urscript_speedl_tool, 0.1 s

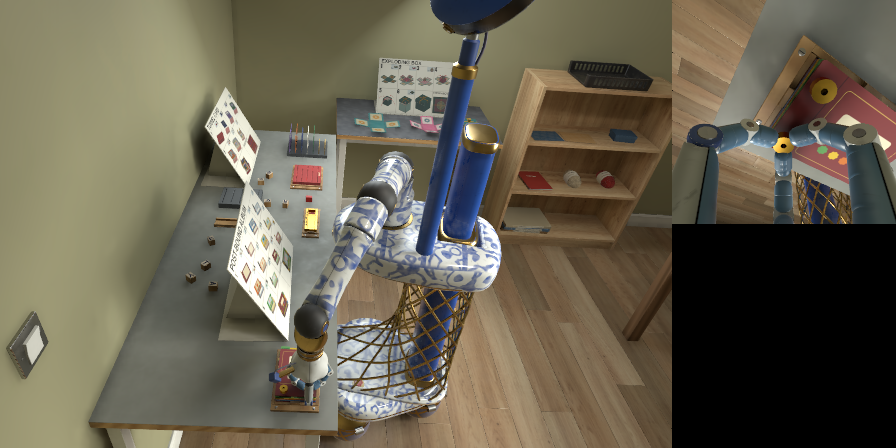R 1 1020 707, 1 100 1, -4 -1 100, 14, tips 0 -15 131, 13 7 132, -13 7 132. Base. Camera 1060, 4 59 81, 100 -7 0

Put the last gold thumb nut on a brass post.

speedl(in_tool([0.000, 0.000, 0.000, 0.01, -0.01, 0.92]), a=5)
rq_move(255)
set_thumb([0.000, -0.025, 0.020])
set_index([0.016, 0.014, 0.013])
set_middle([-0.018, 0.015, 0.017])
set_base([0.000, 0.000, 0.00])
